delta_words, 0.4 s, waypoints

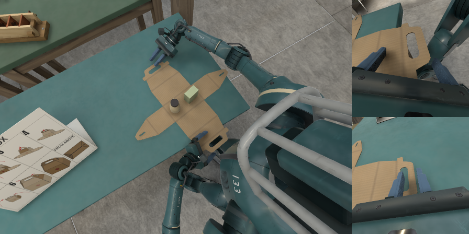R -140 801 513, -69 46 -56, -62 1 78, 29. L 123 842 97, 67 49 56, 36 45 -82, 107. Base. Camera 833, -4 96 26, 100 4 0

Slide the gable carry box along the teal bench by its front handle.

R away 1 tipaway 0 L left 19 up 10 away 28 tipnear 1 ccw 1 open 3 B500500500
